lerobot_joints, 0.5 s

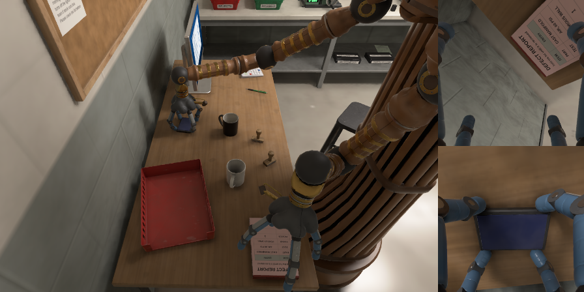R joints 32 49 -62 63 42 -91 -15, 796 -280 759, 0 0 -100, 82 57 0, 104, tips 0 -61 178, 62 -2 178, -2 62 178, -63 2 178. L joints 106 -20 -75 142 -30 -112 36, 431 451 919, 19 32 -93, 2 -95 -32, 195, tips 0 110 179, 110 0 179, 0 -110 179, -110 0 179. Torso joints 373. Camera 588 765 1670, 2 -69 -72, -100 -2 -1
{"right_j1.pos": 32.3, "right_j2.pos": 48.6, "right_j3.pos": -62.4, "right_j4.pos": 63.5, "right_j5.pos": 41.5, "right_j6.pos": -90.6, "right_j7.pos": -14.9, "right_grip.pos": 53, "right_thumb_x.pos": 0.0, "right_thumb_y.pos": -61.4, "right_thumb_z.pos": 178.4, "right_index_x.pos": 61.5, "right_index_y.pos": -1.8, "right_index_z.pos": 178.1, "right_middle_x.pos": -1.5, "right_middle_y.pos": 62.0, "right_middle_z.pos": 178.2, "right_ring_x.pos": -63.4, "right_ring_y.pos": 1.7, "right_ring_z.pos": 178.4, "left_j1.pos": 106.4, "left_j2.pos": -19.8, "left_j3.pos": -74.5, "left_j4.pos": 142.1, "left_j5.pos": -29.6, "left_j6.pos": -111.8, "left_j7.pos": 36.1, "left_grip.pos": 100, "left_thumb_x.pos": 0.0, "left_thumb_y.pos": 109.8, "left_thumb_z.pos": 178.8, "left_index_x.pos": 109.8, "left_index_y.pos": 0.0, "left_index_z.pos": 178.8, "left_middle_x.pos": 0.0, "left_middle_y.pos": -109.8, "left_middle_z.pos": 178.8, "left_ring_x.pos": -109.8, "left_ring_y.pos": 0.0, "left_ring_z.pos": 178.8, "t1.pos": 372.7}

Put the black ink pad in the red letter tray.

{"right_j1.pos": 32.1, "right_j2.pos": 51.6, "right_j3.pos": -62.1, "right_j4.pos": 71.9, "right_j5.pos": 44.0, "right_j6.pos": -98.9, "right_j7.pos": -10.4, "right_grip.pos": 46, "right_thumb_x.pos": 0.0, "right_thumb_y.pos": -52.0, "right_thumb_z.pos": 176.3, "right_index_x.pos": 49.5, "right_index_y.pos": 3.2, "right_index_z.pos": 176.1, "right_middle_x.pos": 0.6, "right_middle_y.pos": 49.0, "right_middle_z.pos": 175.9, "right_ring_x.pos": -48.4, "right_ring_y.pos": -3.3, "right_ring_z.pos": 175.4, "left_j1.pos": 106.6, "left_j2.pos": -19.7, "left_j3.pos": -74.8, "left_j4.pos": 142.1, "left_j5.pos": -29.6, "left_j6.pos": -112.0, "left_j7.pos": 36.1, "left_grip.pos": 100, "left_thumb_x.pos": 0.0, "left_thumb_y.pos": 109.8, "left_thumb_z.pos": 178.8, "left_index_x.pos": 109.9, "left_index_y.pos": 0.0, "left_index_z.pos": 178.8, "left_middle_x.pos": 0.0, "left_middle_y.pos": -109.9, "left_middle_z.pos": 178.8, "left_ring_x.pos": -109.8, "left_ring_y.pos": 0.0, "left_ring_z.pos": 178.8, "t1.pos": 371.9}
